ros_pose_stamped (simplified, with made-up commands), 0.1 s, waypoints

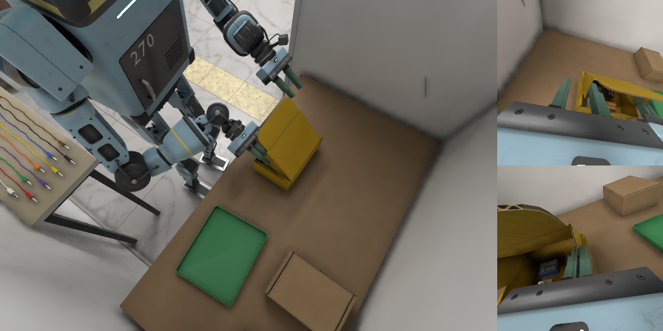R 479 -88 110, 92 -18 -36, -22 -97 -7, 2. L 465 133 198, 85 -16 -51, -16 -99 4, 35. Base. Camera 608 -405 876, -21 33 -92, 89 46 -4
right_pose: {position: {x: 0.4787, y: -0.0881, z: 0.1103}, orientation: {x: 0.817, y: -0.110, z: 0.566, w: 0.034}}
right_gripper: {position: 0.0021}
left_pose: {position: {x: 0.4648, y: 0.1332, z: 0.1982}, orientation: {x: 0.867, y: -0.061, z: 0.492, w: 0.055}}
left_gripper: {position: 0.0350}
base: {forward: 0.0000, left: 0.0000, turn_left: 0.000}

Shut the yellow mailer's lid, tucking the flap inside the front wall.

right_pose: {position: {x: 0.4793, y: -0.0889, z: 0.1084}, orientation: {x: 0.820, y: -0.110, z: 0.560, w: 0.036}}
right_gripper: {position: 0.0000}
left_pose: {position: {x: 0.4726, y: 0.1140, z: 0.2364}, orientation: {x: 0.888, y: -0.065, z: 0.447, w: 0.080}}
left_gripper: {position: 0.0461}
